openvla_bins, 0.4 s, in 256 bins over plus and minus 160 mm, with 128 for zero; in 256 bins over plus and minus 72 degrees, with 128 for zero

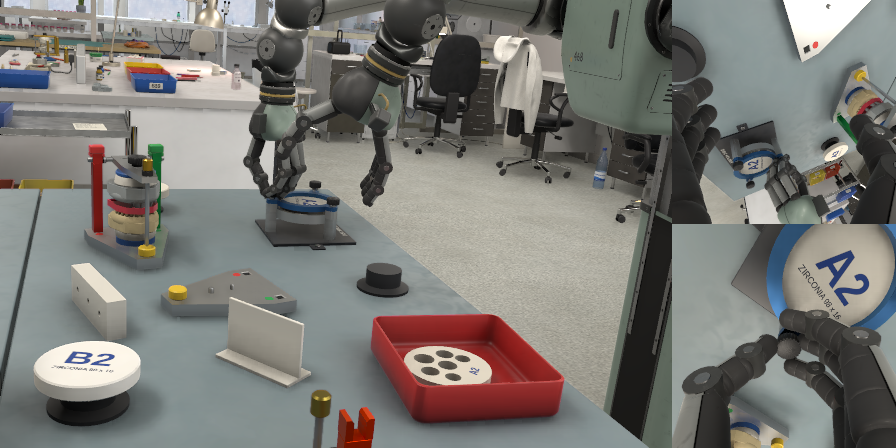R -111 -63 1285, -8 96 28, 87 21 -45, 15, tips 0 -14 144, 23 6 144, 0 19 147, -23 6 143. L -10 -75 1014, -46 79 40, -89 -39 -25, 112, tips 0 66 145, 23 -64 147, 0 -64 147, -23 -64 146. Base. Camera 1241, 8 -96 -27

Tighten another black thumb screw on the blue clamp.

128 128 128 121 211 152 1 128 128 128 128 128 128 128 127 127 128 128 128 128 128 128 128 128 128 227 128 128 128 128 128 128 128 128 128 128 128 128 128 128 128
